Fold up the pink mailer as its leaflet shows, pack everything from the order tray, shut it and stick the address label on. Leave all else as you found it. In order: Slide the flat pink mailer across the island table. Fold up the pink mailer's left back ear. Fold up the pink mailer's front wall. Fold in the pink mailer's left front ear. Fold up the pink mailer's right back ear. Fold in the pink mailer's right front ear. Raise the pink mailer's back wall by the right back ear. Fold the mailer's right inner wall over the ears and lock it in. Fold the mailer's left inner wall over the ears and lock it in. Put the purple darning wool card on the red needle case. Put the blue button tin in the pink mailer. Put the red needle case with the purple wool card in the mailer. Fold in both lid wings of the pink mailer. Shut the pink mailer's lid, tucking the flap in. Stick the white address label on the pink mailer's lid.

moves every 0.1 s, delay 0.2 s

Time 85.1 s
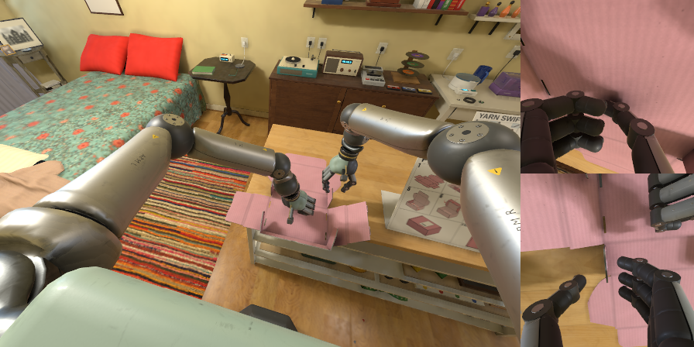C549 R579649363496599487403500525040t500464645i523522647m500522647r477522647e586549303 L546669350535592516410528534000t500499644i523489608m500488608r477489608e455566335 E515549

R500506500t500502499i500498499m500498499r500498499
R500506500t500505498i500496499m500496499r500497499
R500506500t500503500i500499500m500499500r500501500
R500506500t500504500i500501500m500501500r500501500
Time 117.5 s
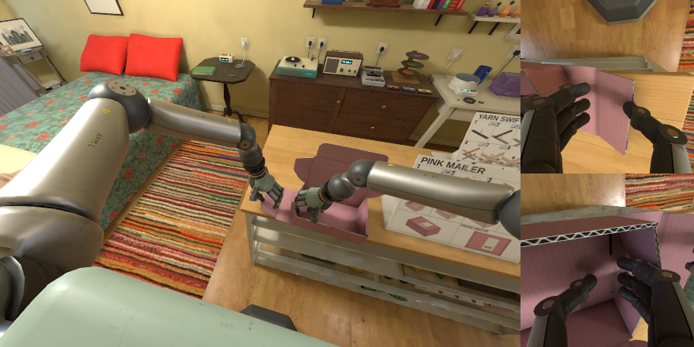C549 R551666350475593527409467527026t500477645i523521647m500521646r477522646e618566285 L515659353525596490411527536043t500530645i523470647m500470647r477470646e436549335 E515549

L499514500506500515500t500493498i500504499m500503499r500503499
L501512499506500514500t500493498i500505499m500504499r500504499
L502511498505500512500t500494499m500504500r500504500
L500508499503500508500t500494499i500503500
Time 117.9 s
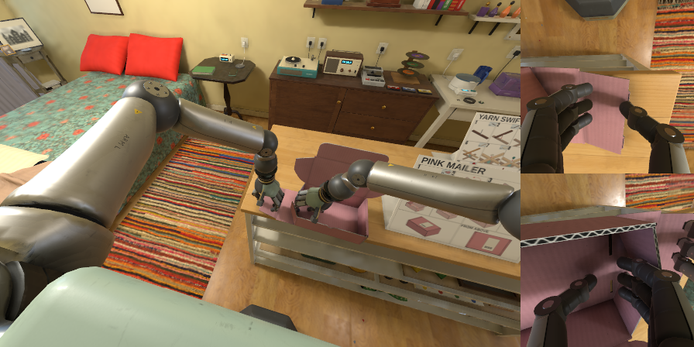C549 R551666350475593527409467527026t500477645i523521647m500521646r477522646e618566285 L514665354504600498407504536034t500525644i523473646m500473646r477473646e452549336 E515549

L498505500t500494499i500503500m500503500r500502500
L496503500500500498500t500495499r500502500
L496501500498500495500t500495499
L497500500497500493500t500493498i500505499m500505499r500506499
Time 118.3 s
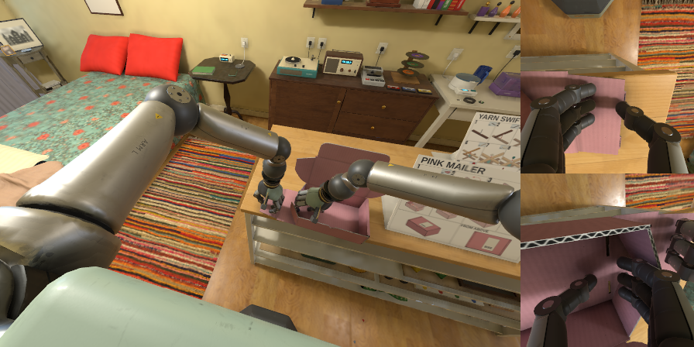C549 R551666350475593527409467527026t500477645i523521647m500521646r477522646e618566285 L513668354495600502407494536025t500520643i523477646m500477646r477477646e461550335 E515549

L497500500497500492500t500492498i500506499m500506499r500506499
L497500499497501491500t500493498
L498499499497500491500t500494498m500504499r500503499e479500501
L498499500497500492500t500495498i500502499r500502499
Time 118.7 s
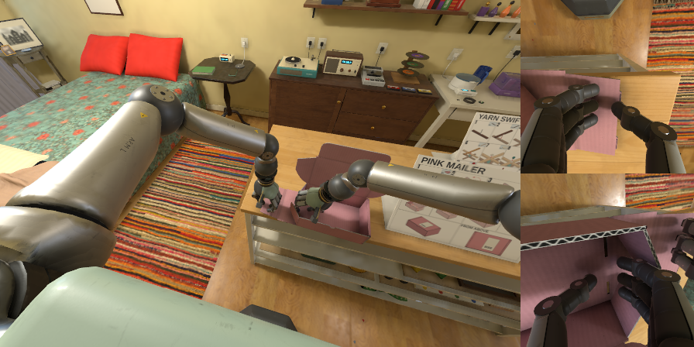C549 R551666350475593527409467527026t500477645i523521647m500521646r477522646e618566285 L512668354505600498407505536014t500514642i523482645m500482645r477482645e453551336 E515549

L498500501497500493500i500502499
L498500500497500494500t500496499m500502500r500502500
L498500500498500495500t500497499i500502500r500502500
L498500499499500497500t500497499i500502500m500502500r500502500
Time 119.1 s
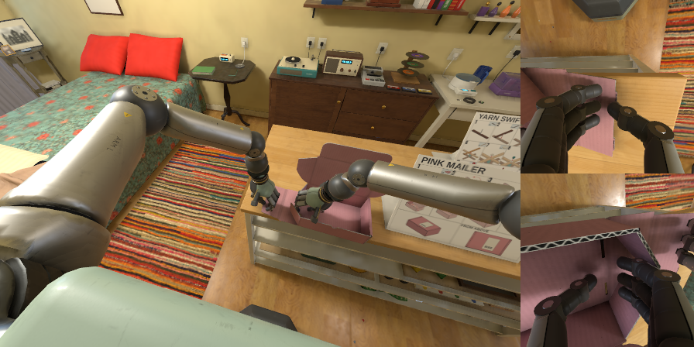C549 R551666350475593527409467527026t500477645i523521647m500521646r477522646e618566285 L511667355517598493409519536007t500509640i523485644m500485644r477484644e443551336 E515549

Lt500499499i500501500m500501500r500501500
L500501499t500501500i500499500m500499500r500499500
Lt500505502i500497501m500497501r500497501
Lt500509503i500495501m500495501r500495501
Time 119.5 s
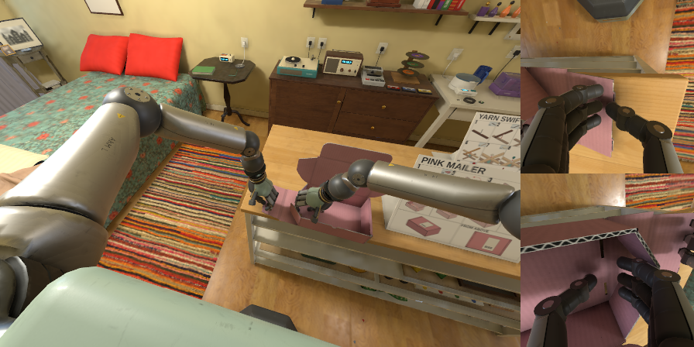C549 R551666350475593527409467527026t500477645i523521647m500521646r477522646e618566285 L511667355520598492409522536003t500507639i523486644m500486644r477486644e441552336 E515549

Lt500505503i500500501m500499501r500500501
Lt500502503m500501501
Lt500498501i500503500m500503500r500503500
Lt500497500
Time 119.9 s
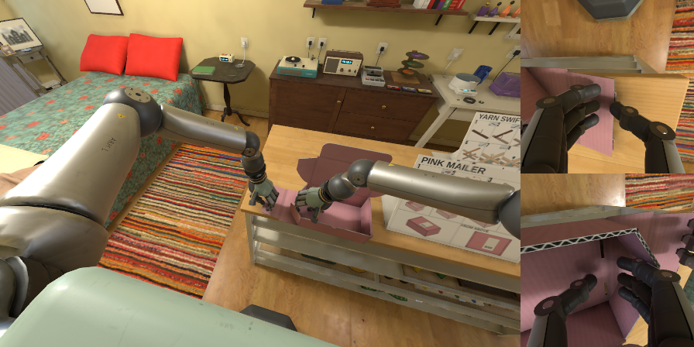C549 R551666350475593527409467527026t500477645i523521647m500521646r477522646e618566285 L511667355520598492409522536012t500513642i523483645m500483645r477483645e441552336 E515549

L499501499t500495499i500503500m500503499r500503500
Lt500495498i500503499m500504499r500503499
Lt500495498i500503499r500503499
Lt500496498i500503499r500503499
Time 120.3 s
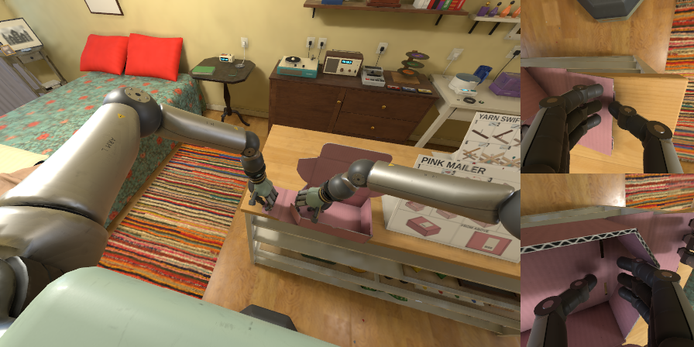C549 R551666350475593527409467527026t500477645i523521647m500521646r477522646e618566285 L511667355520598492409521536006t500510642i523486645m500486645r477486645e441552336 E515549

Lt500499499i500501500r500501500
Lt500504502i500498501m500498501r500498501
Lt500505503i500497502m500497502r500497502
Lt500503502i500499501m500499501r500499501
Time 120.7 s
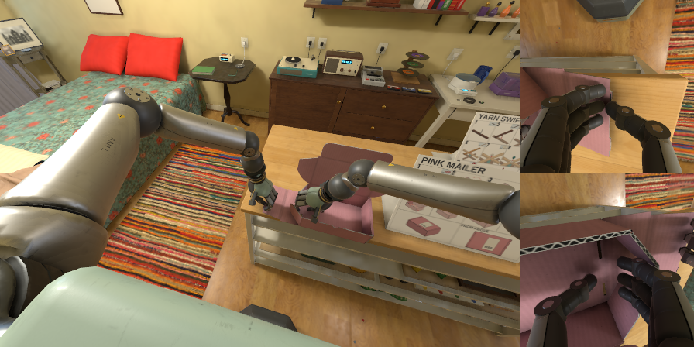C549 R551666350475593527409467527026t500477645i523521647m500521646r477522646e618566285 L511667355520598492409521536001t500507641i523489644m500489645r477489644e441552336 E515549

Lt500500501m500501500r500501500
Lt500498500i500502500r500502500
Lt500497499i500503499m500503499r500503499
Lt500496498m500503499
Lt500495498i500503499m500503499r500503499
Li500503500
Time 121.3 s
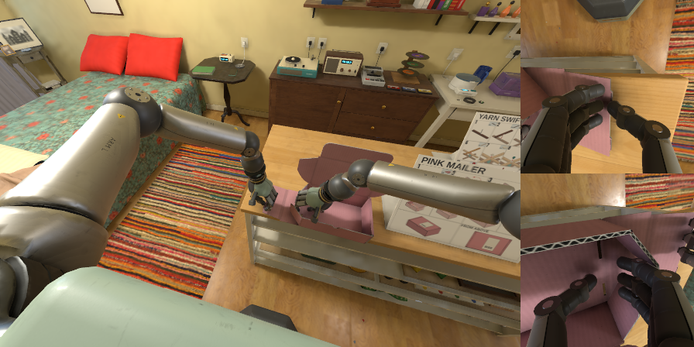C549 R551666350475593527409467527026t500477645i523521647m500521646r477522646e618566285 L511667355520598492409521536003t500509642i523488645m500488646r477488645e441552336 E515549

Lt500498500i500501500
Lt500503502i500498501m500499501r500498501
Lr500498501
Lt500501501i500499501m500500501r500499501
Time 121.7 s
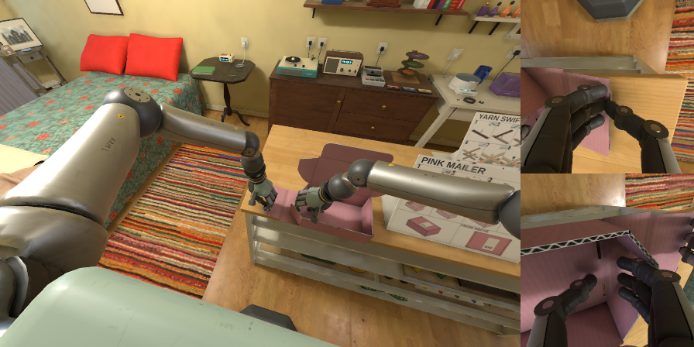C549 R551666350475593527409467527026t500477645i523521647m500521646r477522646e618566285 L511667355520598492409521536000t500506641i523491645m500490645r477491645e441552336 E515549

Lt500499500i500501500m500502500r500501500
Li500502500r500502500
Lt500497499i500503499m500503499r500503499
Lt500496499i500503499
Lt500495498i500503499m500503499r500503499
